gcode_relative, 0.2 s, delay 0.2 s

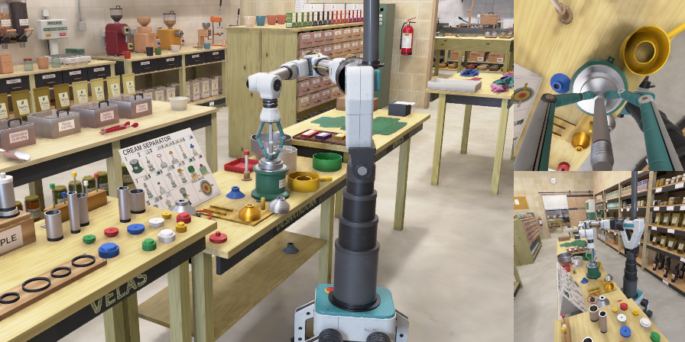R 349 -237 166, -2 1 -100, -92 40 2, 21, tips 0 -18 198, 15 9 199, -13 8 198. Base. Camera 128 1944 773, 12 -95 -29, -99 -13 0

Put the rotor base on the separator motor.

G91 G1 X0.5 Y0.6 Z34.2 A0.0 B0.0 C0.0 S26.8
M100 (thumb) 0.0 -2.2 -0.8
M100 (index) 1.8 1.1 -0.6
M100 (middle) -2.9 0.9 -0.6
